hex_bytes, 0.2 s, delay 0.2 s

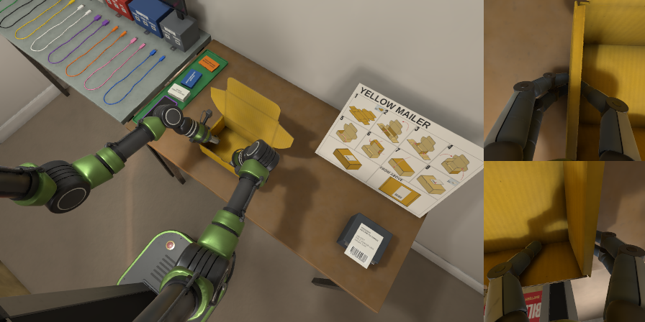R 5 927 313, 7 99 -11, 80 -12 -59, 72, tips 0 -45 146, 12 44 147, -12 44 147. L -136 929 491, 22 89 40, 78 8 -61, 4, tips 0 22 144, 12 -1 140, -12 2 146. Base. Camera 1757, -1 93 38, 100 2 0

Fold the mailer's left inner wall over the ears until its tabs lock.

8008008008008008006CC800800800800800800800800800800800800800800800F378008CE83380078B8378006F48A1800800800
